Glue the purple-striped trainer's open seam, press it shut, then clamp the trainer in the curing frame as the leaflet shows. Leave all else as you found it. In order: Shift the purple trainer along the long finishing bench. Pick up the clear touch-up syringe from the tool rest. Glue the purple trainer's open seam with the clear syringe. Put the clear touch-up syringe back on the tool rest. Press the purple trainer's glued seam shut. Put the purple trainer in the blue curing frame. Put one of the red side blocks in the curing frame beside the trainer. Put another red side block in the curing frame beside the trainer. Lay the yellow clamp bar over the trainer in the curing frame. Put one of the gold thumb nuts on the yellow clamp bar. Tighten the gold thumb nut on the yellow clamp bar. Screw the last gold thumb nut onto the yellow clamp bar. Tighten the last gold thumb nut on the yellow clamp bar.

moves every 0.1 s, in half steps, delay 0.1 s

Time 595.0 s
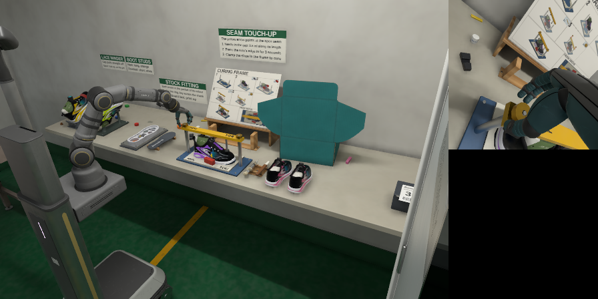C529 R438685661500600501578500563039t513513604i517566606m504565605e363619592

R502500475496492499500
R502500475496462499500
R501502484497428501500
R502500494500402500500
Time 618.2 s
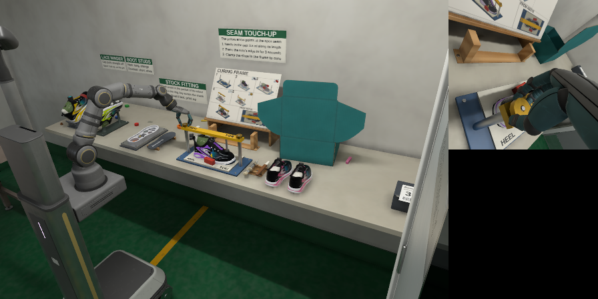C529 R439686660500600500600500497021t510522604i521553605m502559605e358621604

R501494498t499499500i501501500m500502500
R501492498t500499500i500501500m500502500
R501490498t500498500i500502500m500502500
R500488500t501494500i499507500m500505500
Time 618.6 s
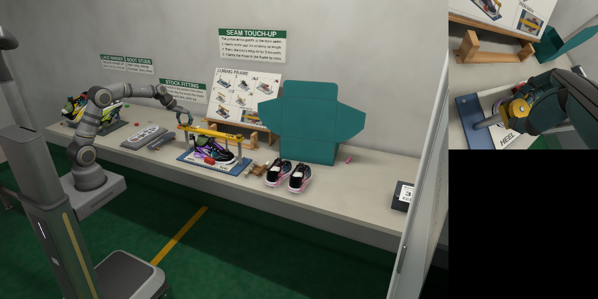C529 R439685660500600500600500496026t509520604i521556605m502561605e358621604

R500476500t503487500i499514500m501511500
R498460499t503486500i497518500m501514500
R493436496501498496500i497512500m501509500
R482420491501494491500t502495500m501503500
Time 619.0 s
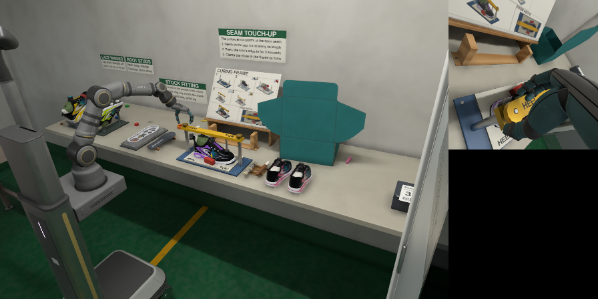C529 R439681660500600500600500496052t511508604i520571605m503573605e358621604

R464418481503486481500
R448426470503480473500
R438436464503476466500
R433442463503476463500
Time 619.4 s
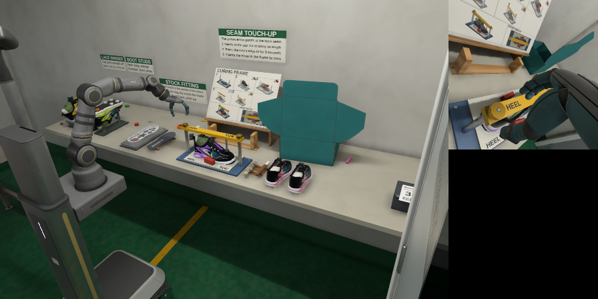C529 R433668657511599502599489504057t513505604i518574605m503574605e351615597

R437446465503476466500
R443452470502478468500
R453460474502482475500
R466470480500486481500
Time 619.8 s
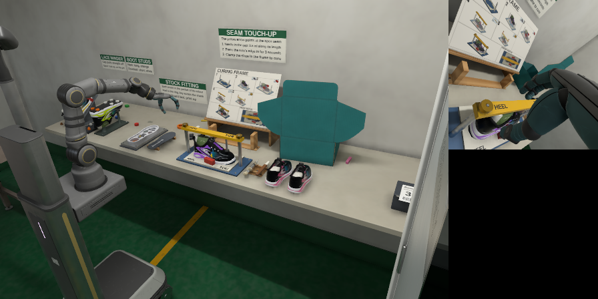C529 R425660652528596506595471515057t513504604i518574605m503574605e338610583

R479482488
R492492494501496496500
hold
R502500501
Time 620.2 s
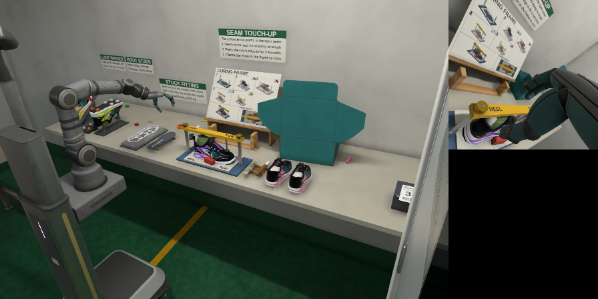C529 R420656649536593509591463521057t513504604i518574605m503574605e333610576

hold
hold
hold
hold
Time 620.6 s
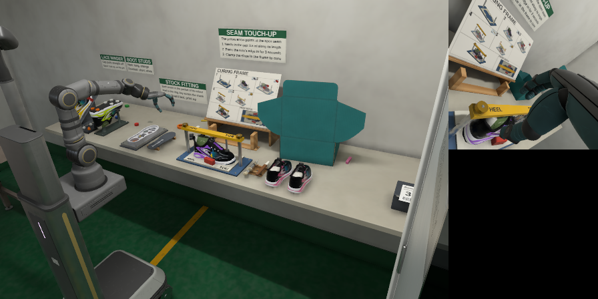C529 R420656650536593509591463521057t513504604i518574605m503574605e333610576

hold
R503500502
hold
hold
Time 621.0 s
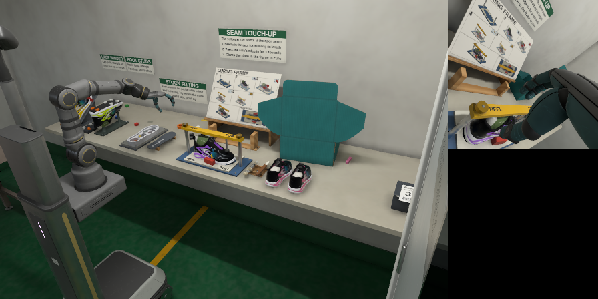C529 R420656650536593509591463521057t513504604i518574605m503574605e333610576

hold
hold
hold
hold
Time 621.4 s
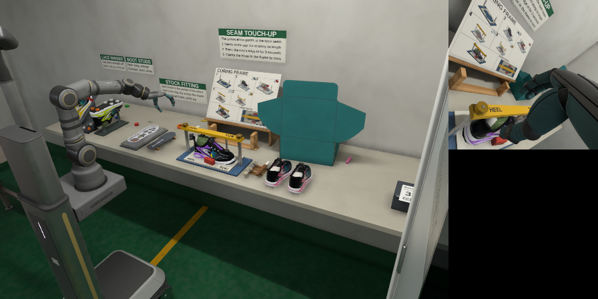C529 R420656650536593509591463521057t513504604i518574605m503574605e333610576

hold
hold
hold
hold
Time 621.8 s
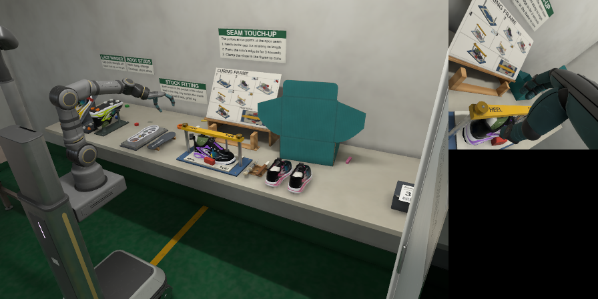C529 R420656650536593509591463521057t513504604i518574605m503574605e333610576

hold
hold
hold
hold
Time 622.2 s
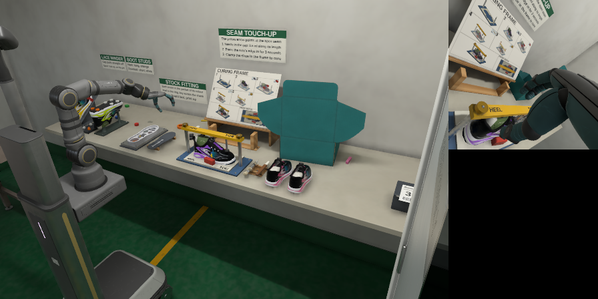C529 R420656650536593509591463521057t513504604i518574605m503574605e333610576

hold
hold
hold
hold
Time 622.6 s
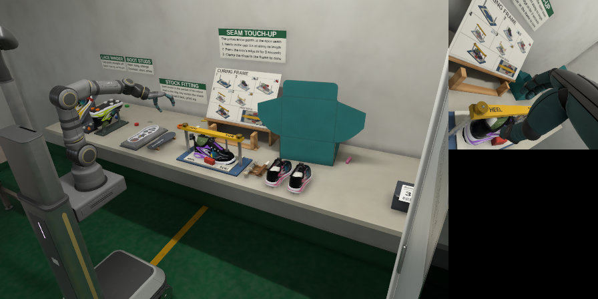C529 R420656650536593509591463521057t513504604i518574605m503574605e333610576

done
